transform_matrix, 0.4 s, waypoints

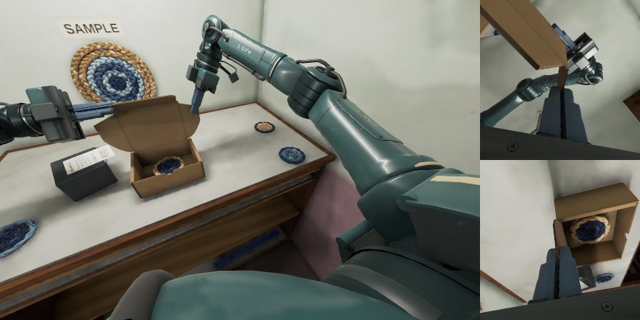R 612 -124 176, 0 46 -89, -100 -1 0, 2. L 581 81 230, -1 -100 0, 57 -1 82, 2. Base. Camera 104 -37 396, 67 -33 -66, -44 -90 0
right matrix: 0.008 -1.000 -0.004 0.612 -0.888 -0.009 0.459 -0.124 -0.459 0.000 -0.888 0.176; gripper: 0.002
left matrix: 0.820 0.572 -0.005 0.581 -0.001 -0.007 -1.000 0.081 -0.572 0.820 -0.005 0.230; gripper: 0.002
base: 0.000 0.000 0.000

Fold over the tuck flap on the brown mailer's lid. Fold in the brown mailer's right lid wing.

right matrix: 0.004 -1.000 -0.003 0.612 -0.888 -0.005 0.460 -0.124 -0.460 0.001 -0.888 0.176; gripper: 0.004
left matrix: 0.954 0.298 -0.008 0.576 -0.005 -0.011 -1.000 0.081 -0.298 0.954 -0.009 0.220; gripper: 0.005
